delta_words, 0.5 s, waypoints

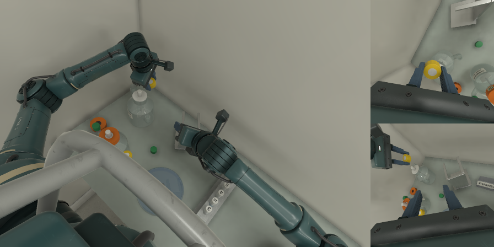R 69 548 342, -28 64 72, 92 40 0, 49. L -58 582 553, 14 95 29, -34 32 -88, 35. Base. Camera 846, 10 83 55, 99 -12 0

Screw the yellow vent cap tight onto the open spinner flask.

R left 64 down 85 away 64 tipaway 5 ccw 16 tipright 14 L left 78 down 48 away 74 tipnear 15 ccw 47 tipright 3 close 35
